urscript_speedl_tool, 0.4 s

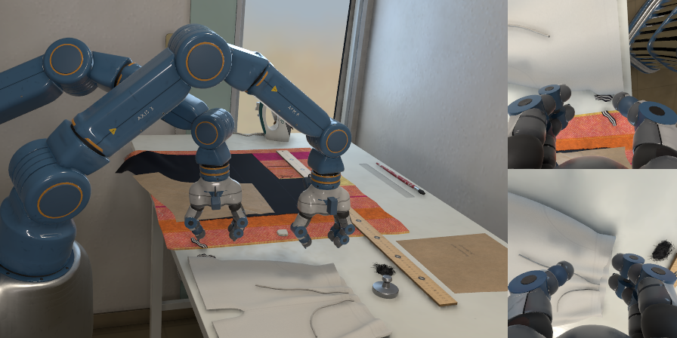R 180 520 1114, 5 100 2, 96 -5 29, 43, tips 0 -34 116, 15 32 117, -15 32 117. L -40 522 1122, 9 100 1, -99 9 -13, 47, tips 0 36 116, 15 -34 118, -15 -34 118. Camera 1466, 2 32 95, 100 -7 0

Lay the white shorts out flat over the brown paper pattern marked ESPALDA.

speedl(in_tool([0.000, -0.001, 0.033, 0.00, 0.00, 0.00]), a=5) # right
rq_move(157) # right
set_thumb([0.000, 0.000, 0.000]) # right
set_index([0.000, 0.000, 0.000]) # right
set_middle([0.000, 0.000, 0.000]) # right
speedl(in_tool([-0.002, 0.004, 0.032, -0.01, 0.00, 0.01]), a=5) # left
rq_move(149) # left
set_thumb([0.000, 0.000, 0.000]) # left
set_index([0.000, 0.000, 0.000]) # left
set_middle([0.000, 0.000, 0.000]) # left
